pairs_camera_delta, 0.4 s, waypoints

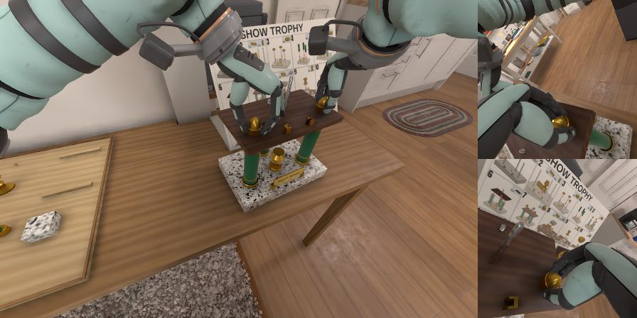R 163 -103 335, 0 68 73, 17 -72 67, 16, tips 10 25 104, 20 55 105, 5 53 104. L 26 -54 289, 0 67 74, -99 -8 7, 16, tips 17 -24 104, 20 -53 105, 4 -54 105. Base. Head 0 21. Camera 369, 0 -68 -74

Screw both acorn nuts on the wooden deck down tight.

R: position x=-1 y=-1 z=+0 rotation rx=+0.0 ry=+2.6 rz=+2.3 grip=-15 thumb thumb_x=+5 thumb_y=+11 thumb_z=-3 index index_x=-1 index_y=-5 index_z=-1 middle middle_x=+0 middle_y=-3 middle_z=-1 | L: position x=+0 y=-1 z=+1 rotation rx=-0.3 ry=+2.1 rz=+1.9 grip=-13 thumb thumb_x=-7 thumb_y=-7 thumb_z=-2 index index_x=+0 index_y=+1 index_z=+0 middle middle_x=+1 middle_y=+3 middle_z=-1 | base forward=+0 left=+0 turn_left=-0.1
